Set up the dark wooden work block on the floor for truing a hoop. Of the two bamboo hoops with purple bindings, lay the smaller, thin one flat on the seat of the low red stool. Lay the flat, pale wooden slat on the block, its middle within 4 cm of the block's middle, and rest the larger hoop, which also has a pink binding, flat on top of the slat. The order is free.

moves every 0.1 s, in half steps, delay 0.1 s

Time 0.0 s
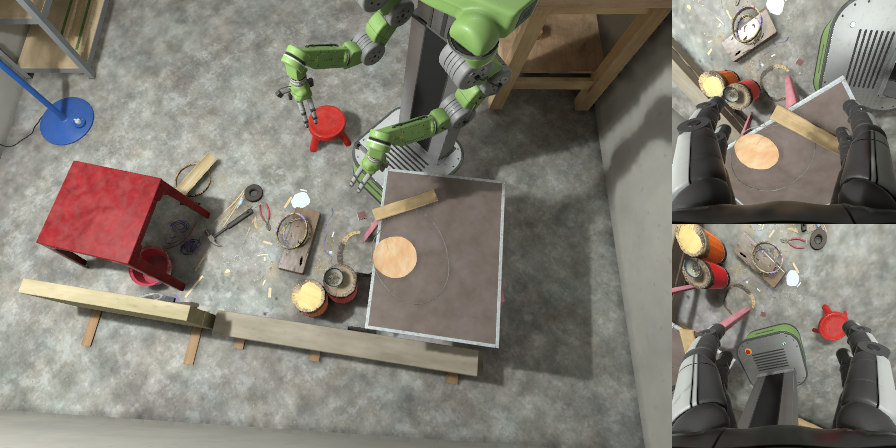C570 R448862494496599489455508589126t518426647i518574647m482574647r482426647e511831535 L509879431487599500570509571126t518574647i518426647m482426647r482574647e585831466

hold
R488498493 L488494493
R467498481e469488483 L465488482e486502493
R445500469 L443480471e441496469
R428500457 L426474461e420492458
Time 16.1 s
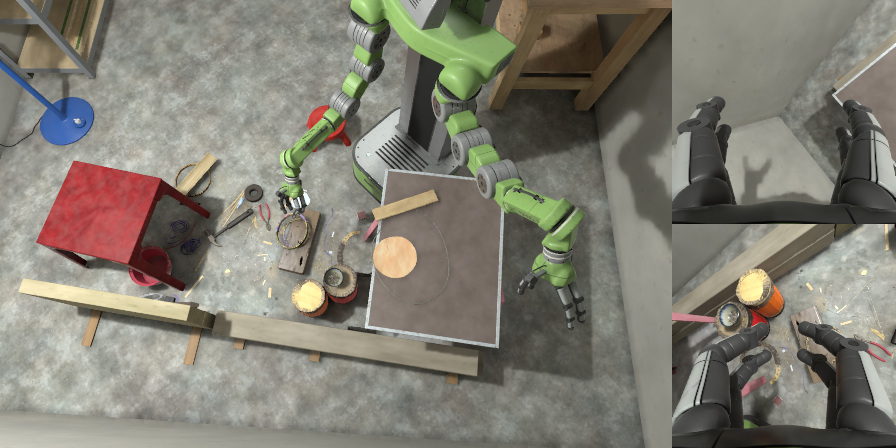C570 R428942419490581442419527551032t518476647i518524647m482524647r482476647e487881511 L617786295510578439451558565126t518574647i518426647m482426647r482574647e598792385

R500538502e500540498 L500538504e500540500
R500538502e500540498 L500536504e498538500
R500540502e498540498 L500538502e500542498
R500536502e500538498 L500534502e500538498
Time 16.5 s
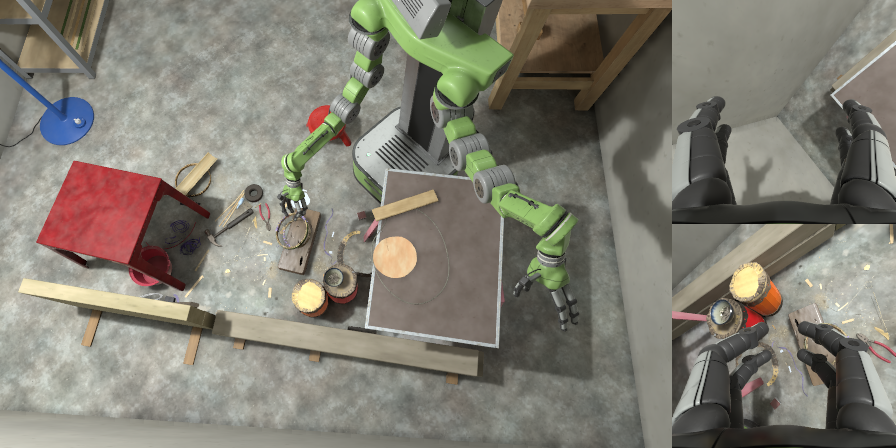C570 R428950420490581442419527551032t518476647i518524647m482524647r482476647e487890511 L617794295510578439451558566126t518574647i518426647m482426647r482574647e598801385

R500534500e500538498 L500534504e498536500
R500536500e500538498 L500534504e498536502
R500538502e500540498 L500538504e498540500
R500540502e500540498 L500540504e500544498
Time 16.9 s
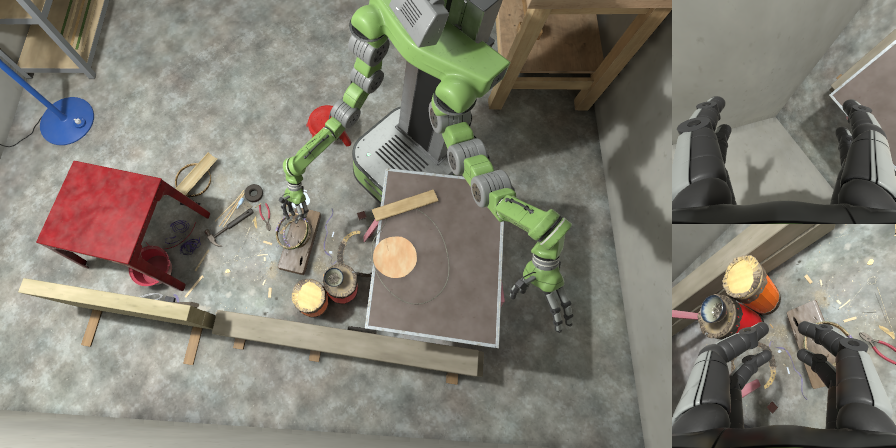C570 R428959419490581442419527551032t518476647i518524647m482524647r482476647e487899511 L617803295510578439451558566126t518574647i518426647m482426647r482574647e598809385

R502540502e500540498 L500540504e500544498
R500538500e500540498 L500538502e498540500
R500538500e498540498 L500536502e498538500
R500538502e498538498 L498536504e498538500
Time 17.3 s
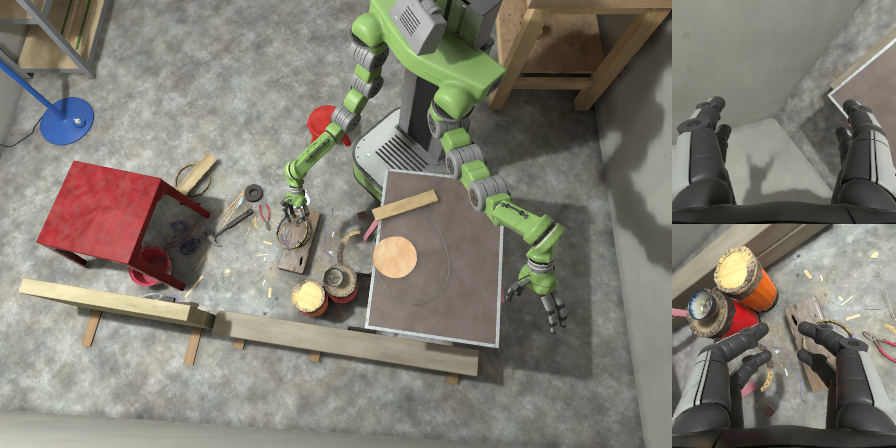C570 R428968419490581442419527551032t518476647i518524647m482524647r482476647e487908511 L617812295510578439451558566126t518574647i518426647m482426647r482574647e598818385

R500538502e500538500 L500536504e500540500
R500536502e500538498 L500536504e500540498
R500536500e498538498 L500534504e500538500
R500536500e498538498 L500536502e498538500
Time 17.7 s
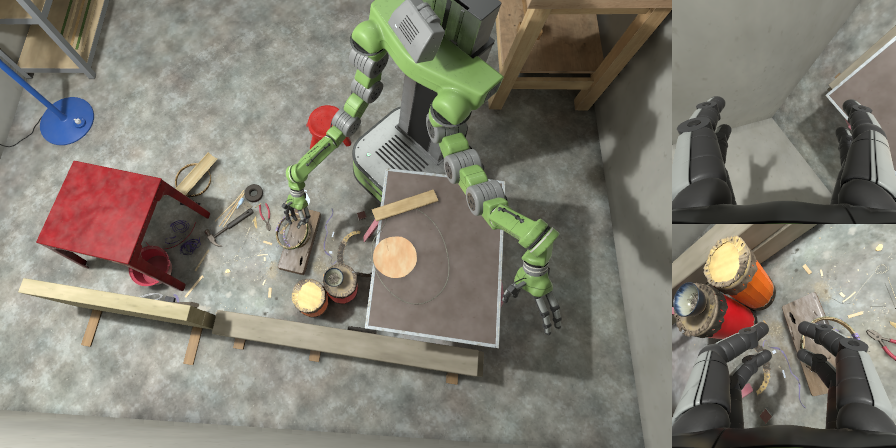C570 R428976420490581442419527551032t518476647i518524647m482524647r482476647e487916511 L617819295510578439451558565126t518574647i518426647m482426647r482574647e598826385

R500536502e500538500 L500536502e500538500
R500534502e500538500 L500534504e500538500
R500538502e500538498 L500536504e500540500
R500536500e498538498 L500534504e500538500
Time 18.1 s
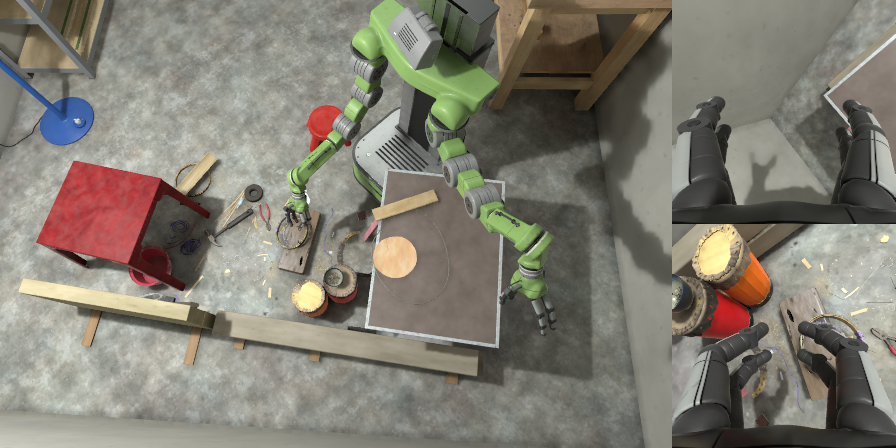C570 R428985420490581442419527551032t518476647i518524647m482524647r482476647e487924511 L617829295510578439451558565126t518574647i518426647m482426647r482574647e598835385

R500536500e498538498 L500536502e500538500
R500536500e500538498 L500536502e500538500
R500538502e500538500 L500536502e498540500
R500536502e500538500 L500534504e500538500
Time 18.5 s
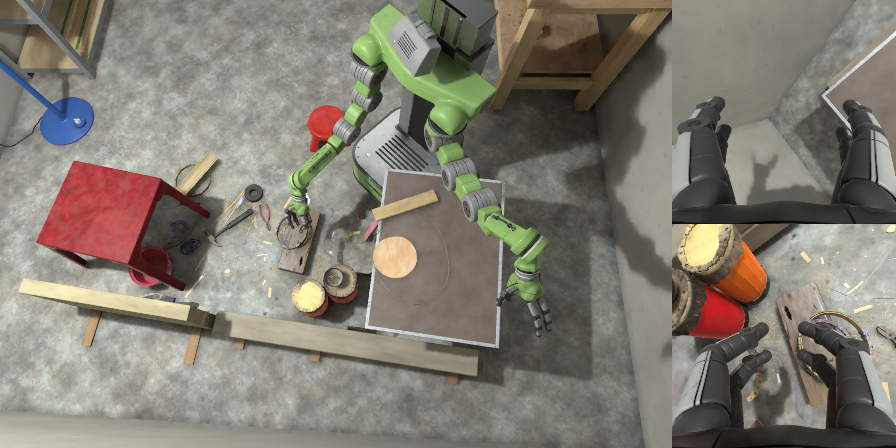C570 R428993419490581442419527551032t518476647i518524647m482524647r482476647e487933511 L617837295510578439451558566126t518574647i518426647m482426647r482574647e598843385

R500536500e500538498 L500534504e500538500
R500536500e498538498 L500536504e500538500
R500538500e500538500 L500536502e498540500
R500538502e500538500 L500538502e500540498
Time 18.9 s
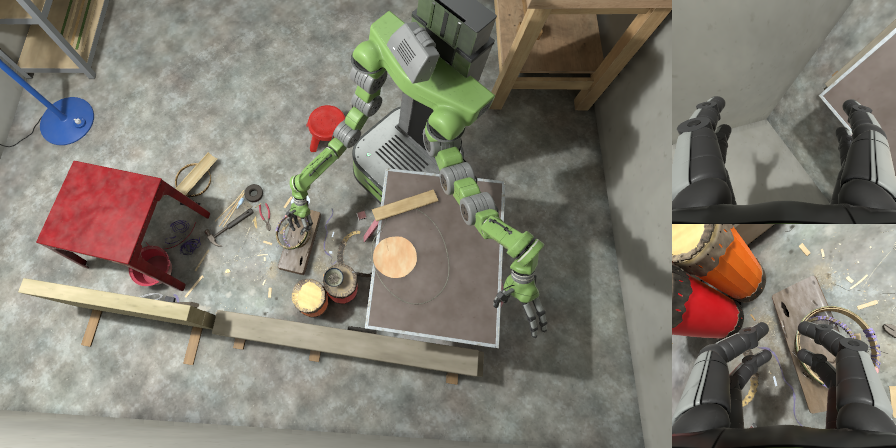C570 R428999419490581442419527551032t518476647i518524647m482524647r482476647e487941511 L617845295510578439451558566126t518574647i518426647m482426647r482574647e598851385

R500536502e500538500 L498536502e498540500
R500534502e500538500 L500532502e498536500
R500530500e500536500 L500528504e500530500
R500522500e500534500 L500522504e500524502
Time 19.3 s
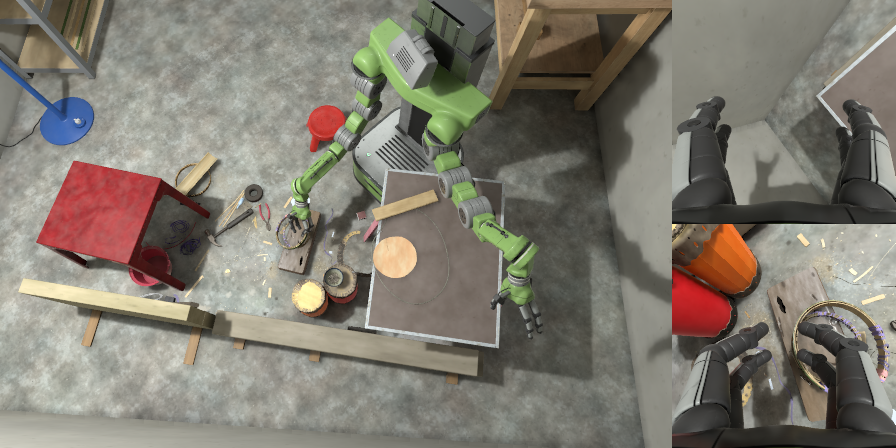C570 R428999420490581442419527551032t518476647i518524647m482524647r482476647e487950511 L617853295510578439451558566126t518574647i518426647m482426647r482574647e598860385

R502516500e500524500 L500516502e498518502
R500510500e500512498 L500508502e500512500
R500504500 Le500504502
hold
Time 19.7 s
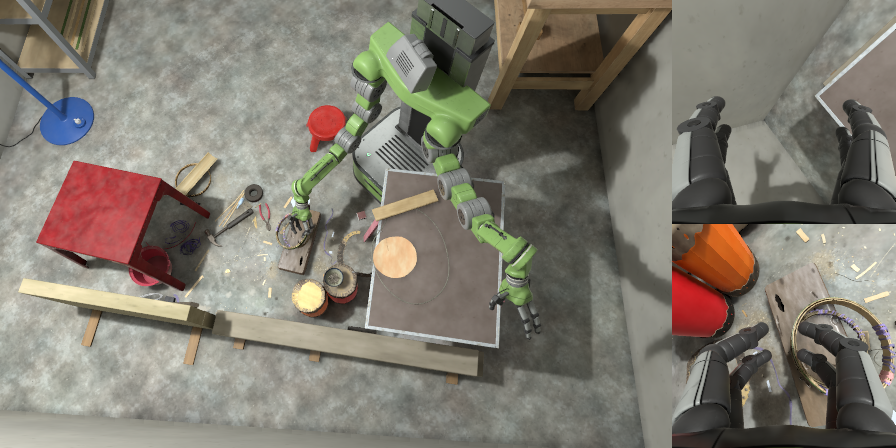C570 R428999419490580442419527551032t518476647i518524647m482524647r482476647e487955511 L617857295510578439451558566126t518574647i518426647m482426647r482574647e598863385

hold
hold
L500500502
R498504500
R492524494
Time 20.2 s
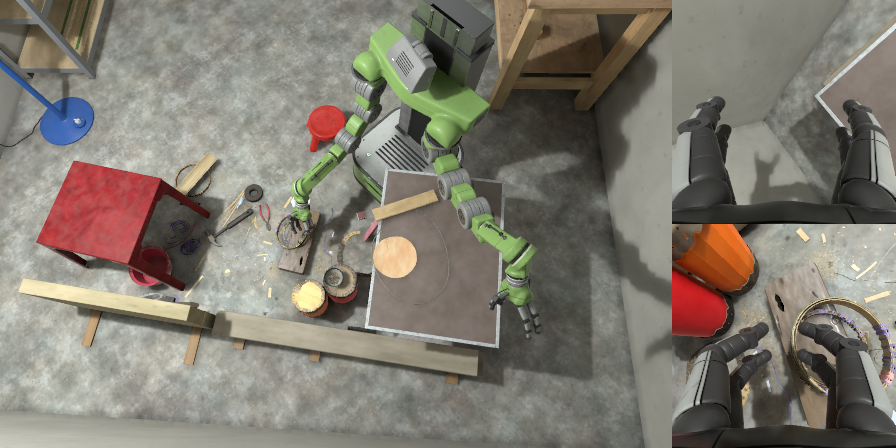C570 R428999420490581442419527551032t518476647i518524647m482524647r482476647e487955511 L617857295510578439451558566126t518574647i518426647m482426647r482574647e598863385

R485546489
R485560485
R491562486
R500552492500500500500
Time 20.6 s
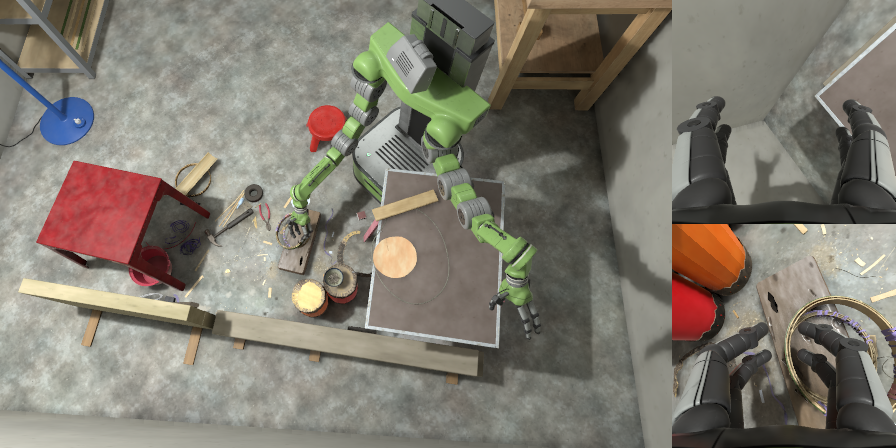C570 R425999417490581442419527551032t518476647i518524647m482524647r482476647e484955508 L617857295510578439451558566126t518574647i518426647m482426647r482574647e598863385

R506538498
R506522500
hold
hold
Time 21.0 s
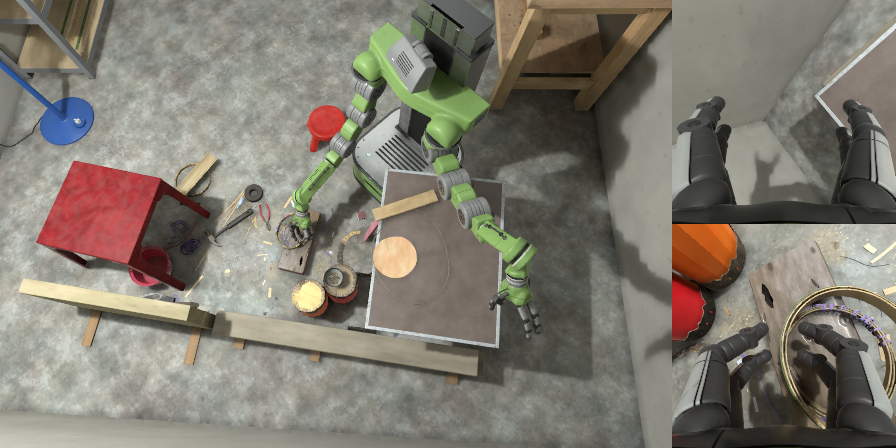C570 R426999416491581442419527551032t518476647i518524647m482524647r482476647e482955505 L617857295510578439451558566126t518574647i518426647m482426647r482574647e598863385

hold
Rt500505500i500495500m500495500r500505500
hold
Rt500505500i500495500m500495500r500505500
Rt500505500i500494500m500494500r500506500
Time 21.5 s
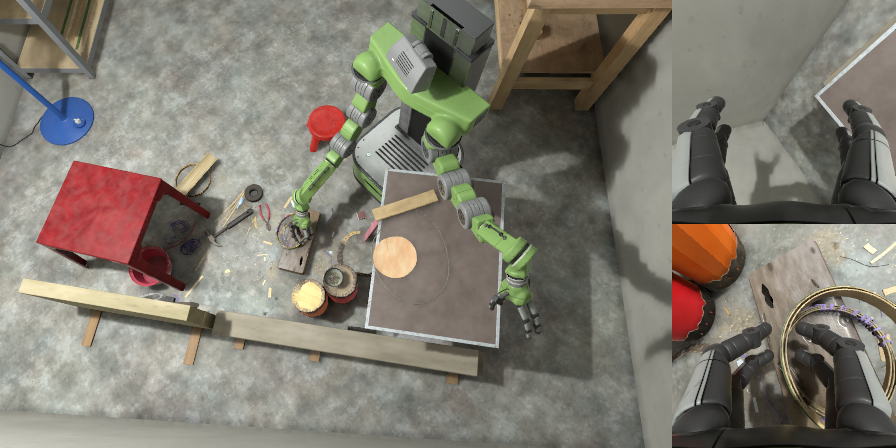C570 R426999416490581442419527551024t518480647i518520647m482520647r482480647e482955505 L617857295510578439451558566126t518574647i518426647m482426647r482574647e598863385

Rt500505500i500495500m500495500r500505500
Rt500505500i500494500m500494500r500506500
Rt500505500i500494500m500494500r500506500
Rt500505500i500494500m500494500r500506500
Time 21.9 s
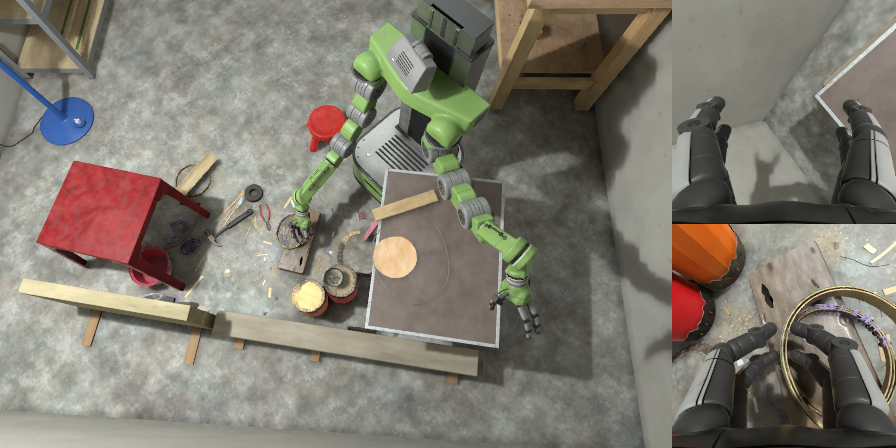C570 R426999416490581442419527551012t518486647i518514647m482514647r482486647e482955505 L617857295510578439451558566126t518574647i518426647m482426647r482574647e598863385

Rt500505500i500494500m500494500r500506500
Rt500505500i500494500m500499500r500501500
Rt500505500i500494500m500499499r500501499
Rt500503499i500495498m500492497r500508497
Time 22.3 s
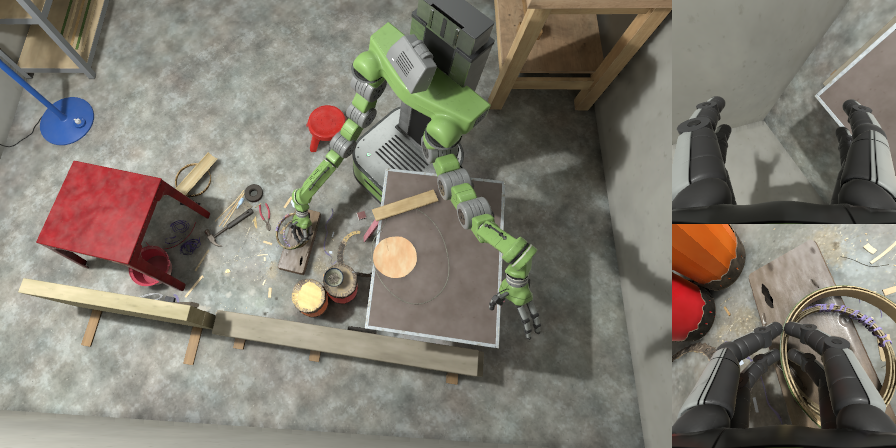C570 R426999416490581442419527551000t518492647i518507647m482512648r482489648e482955505 L617857295510578439451558566126t518574647i518426647m482426647r482574647e598863385

Rt500512493i500481489m500477489r500523489
Rt500516490i500476485m500471485r500529485
Rt500509495i500486492m500481491r500518491
Rt500501499i500498498m500492497r500508497
Rt500499500i500499499m500493498r500507498
Rt500500499m500487493r500513493
Rm500486493r500514493
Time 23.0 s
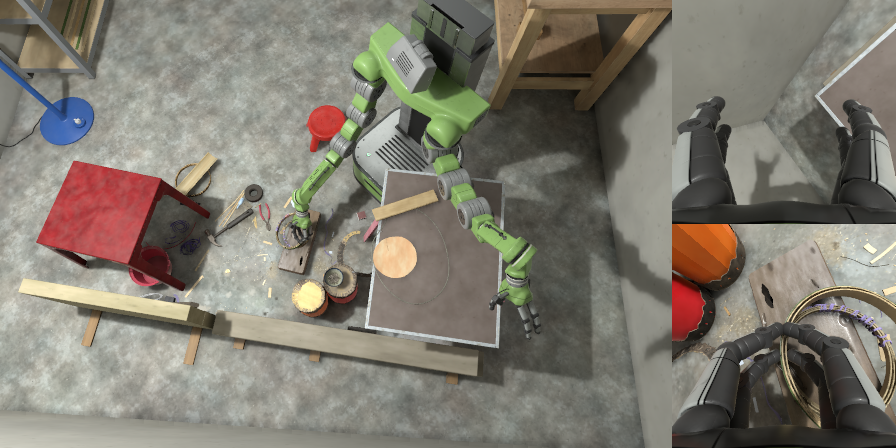C570 R426999416490581442419527551000t518493646i518506646m482510647r482490647e482955505 L617857295510578439451558566126t518574647i518426647m482426647r482574647e598863385

Rt500502499
hold
Rt500503500i500497499
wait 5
R500472500
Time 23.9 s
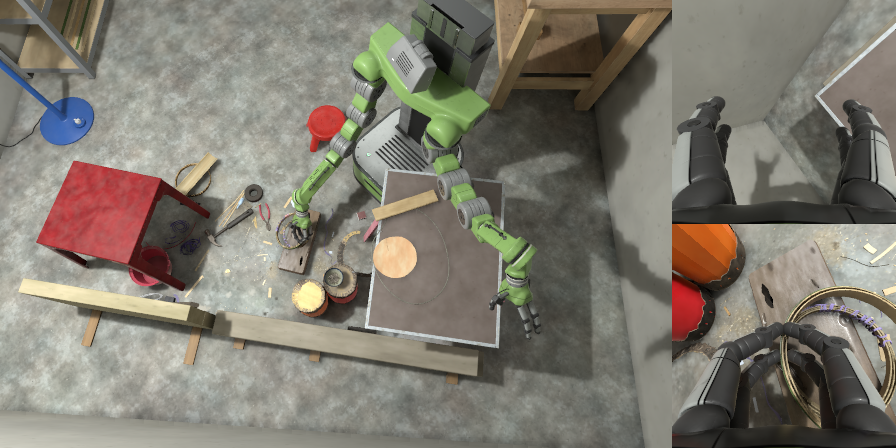C570 R426999416490581442419527551000t518493646i518506646m482510647r482490646e482955505 L617857295510578439451558566126t518574647i518426647m482426647r482574647e598863385

R498444504
R491428522502506502500
R480432545504514504500
R469462571506522508500
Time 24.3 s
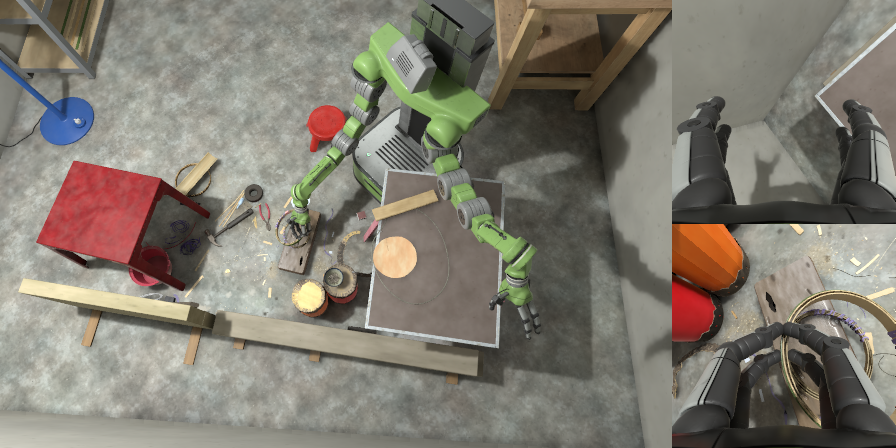C570 R424999419488581443420526554000t518493646i518506646m482511647r482490646e485955508 L617857295510578439451558566126t518574647i518426647m482426647r482574647e598863385

R462496588508526510500
R458512596511530512500
R456514598511530512500
R456514598511530512500
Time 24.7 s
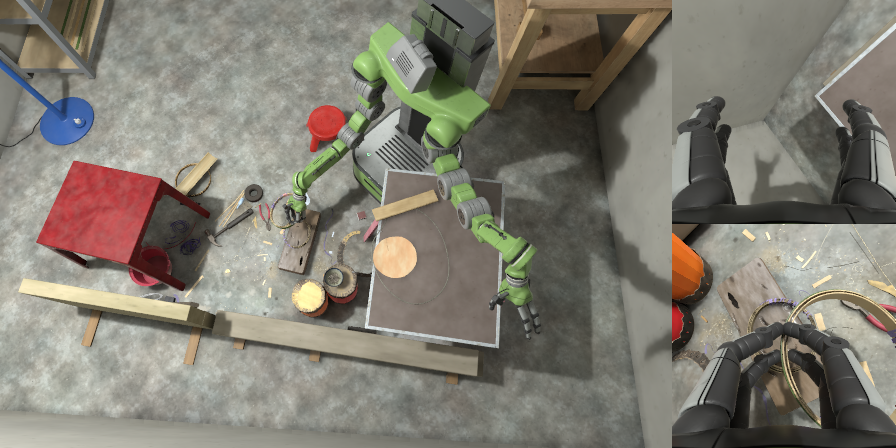C570 R416999439471583452431517571000t518493646i518506646m482511647r482491646e491958518 L617857295510578439451558566126t518574647i518426647m482426647r482574647e598863385

R456516598511532512500
R456516598511532514500
R456516598511530514500
R456514598511530512500
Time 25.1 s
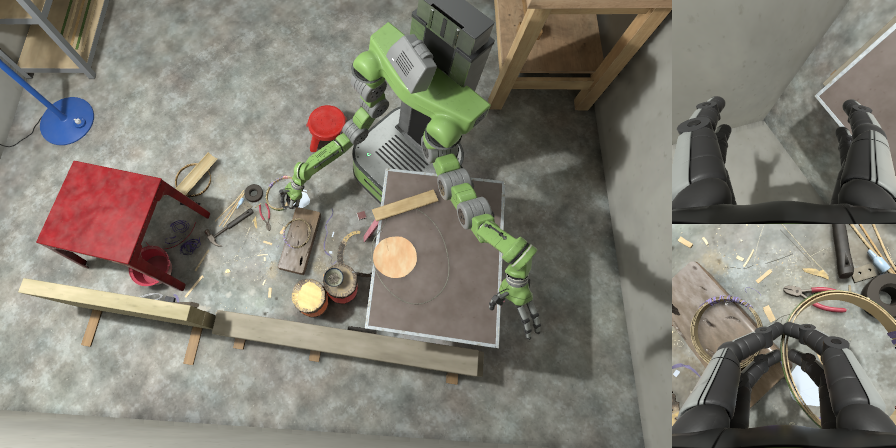C570 R407999458457583465446507584000t518493646i518506646m482511647r482491646e496960525 L617857295510578439451558566126t518574647i518426647m482426647r482574647e598863385

R456516598511532512500
R456518598513530511500
R456520598511528512500
R458530594508524510500
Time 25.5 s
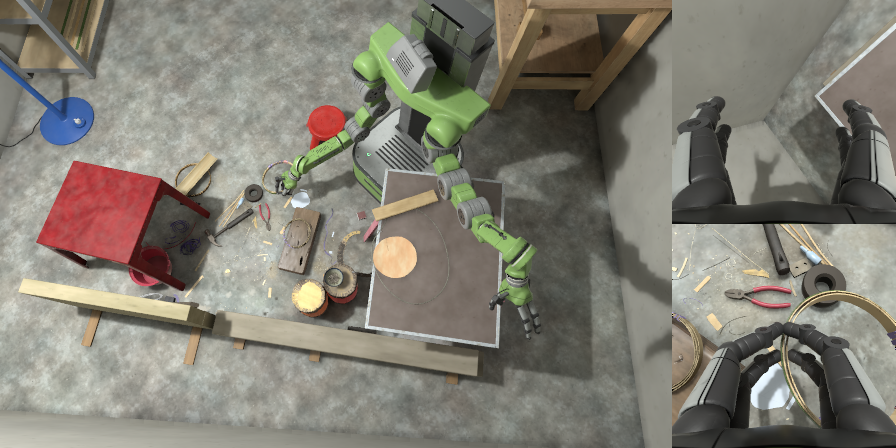C570 R398999479445581482465497594000t518493646i518506646m482511647r482491646e498961528 L617857295510578439451558566126t518574647i518426647m482426647r482574647e598863385

R460542590508518508500
R464554584504512506500
R467560574
R475564559
